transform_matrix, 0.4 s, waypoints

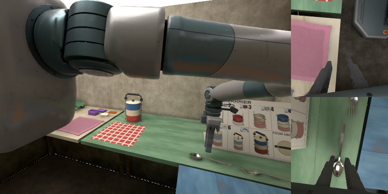R 471 -527 70, -1 1 -100, -100 3 1, 28. L 422 348 127, 0 0 -100, -98 -20 0, 42. Base. Camera -157 -401 437, 93 28 -22, 29 -96 2
right matrix: -0.035 -0.999 -0.006 0.471 -0.999 0.035 0.006 -0.527 -0.006 0.006 -1.000 0.070; gripper: 0.028
left matrix: 0.199 -0.980 -0.001 0.422 -0.980 -0.199 -0.001 0.348 0.001 0.001 -1.000 0.127; gripper: 0.042
base: 0.000 0.000 0.000

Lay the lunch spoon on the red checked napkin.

right matrix: -0.036 -0.999 -0.002 0.470 -0.999 0.036 0.000 -0.538 0.000 0.002 -1.000 0.062
left matrix: 0.212 -0.977 -0.005 0.422 -0.977 -0.212 -0.001 0.349 0.000 0.005 -1.000 0.127
base: 0.001 0.000 -0.001
